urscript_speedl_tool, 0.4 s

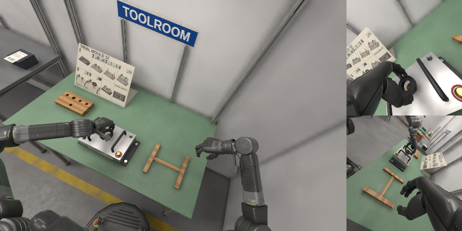R 285 688 278, 0 100 0, -93 0 37, 29, tips 15 25 124, 23 69 126, 6 69 125, -10 40 66, -21 39 60. L -212 797 413, 0 100 0, -37 0 -93, 51, tips 15 -12 125, 24 -78 126, 6 -78 125, -10 -42 56, -22 -42 51. Base. Camera 927, 15 80 58, 98 -19 0

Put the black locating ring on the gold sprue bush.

speedl(in_tool([0.001, 0.001, -0.001, 0.00, 0.00, 0.00]), a=5) # right
rq_move(176) # right
set_thumb([0.000, 0.000, 0.000]) # right
set_index([0.000, 0.000, 0.000]) # right
set_middle([0.000, 0.000, 0.000]) # right
set_ring([0.000, 0.000, 0.000]) # right
set_little([0.000, 0.000, 0.000]) # right
speedl(in_tool([0.000, 0.001, 0.006, 0.00, 0.00, 0.00]), a=5) # left
rq_move(158) # left
set_thumb([0.000, 0.000, 0.000]) # left
set_index([0.000, 0.000, 0.000]) # left
set_middle([0.000, 0.000, 0.000]) # left
set_ring([0.000, 0.000, 0.000]) # left
set_little([0.000, 0.000, 0.000]) # left
set_base([0.000, 0.000, 0.000])
